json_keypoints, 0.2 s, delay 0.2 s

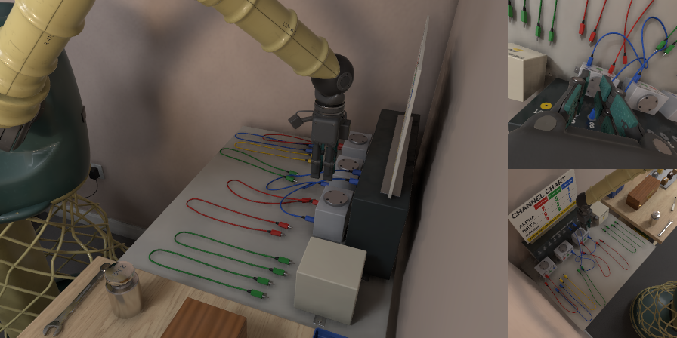R 762 -391 187, 1 0 -100, 56 83 0, 20. Base. Camera 401 -1113 709, 21 81 -55, 97 -26 0
{"arm": {"points": [760.7, -390.7, 307.0, 751.0, -407.6, 186.9, 773.5, -374.5, 187.1]}, "base": [0.0, 0.0, 0.000]}

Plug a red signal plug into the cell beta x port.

{"arm": {"points": [693.4, -410.3, 269.6, 683.0, -427.4, 149.6, 704.1, -393.6, 149.6]}, "base": [0.1, 0.0, 0.000]}
